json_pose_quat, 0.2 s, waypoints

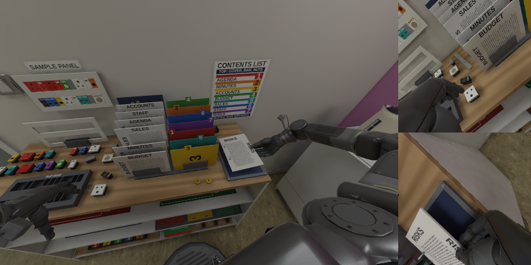R 373 -469 69, 26 95 -15, 14 -19 -97, 0, tips 16 40 124, 21 53 126, 5 52 126, -11 48 122, -27 49 110. L 359 267 144, 0 0 -100, -94 34 0, 96, tips 15 12 123, 21 -106 124, 4 -106 125, -13 -107 122, -28 -104 102. Base. Camera 75 -36 580, 67 -31 -67, -41 -91 1
{"right": {"position": [0.373, -0.469, 0.069], "rotation": [0.637, -0.756, 0.032, -0.147], "gripper": 0.000, "thumb": [0.016, 0.040, 0.124], "index": [0.021, 0.053, 0.126], "middle": [0.005, 0.052, 0.126], "ring": [-0.011, 0.048, 0.122], "little": [-0.027, 0.049, 0.110]}, "left": {"position": [0.359, 0.267, 0.144], "rotation": [0.000, -0.574, 0.819, 0.000], "gripper": 0.096, "thumb": [0.015, 0.012, 0.123], "index": [0.021, -0.106, 0.124], "middle": [0.004, -0.106, 0.125], "ring": [-0.013, -0.107, 0.122], "little": [-0.028, -0.104, 0.102]}, "base": [0.000, 0.000, 0.000]}

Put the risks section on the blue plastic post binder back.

{"right": {"position": [0.373, -0.469, 0.063], "rotation": [0.633, -0.759, 0.036, -0.148], "thumb": [0.017, 0.076, 0.104], "index": [0.018, 0.027, 0.111], "middle": [0.005, 0.049, 0.124], "ring": [-0.011, 0.042, 0.118]}}
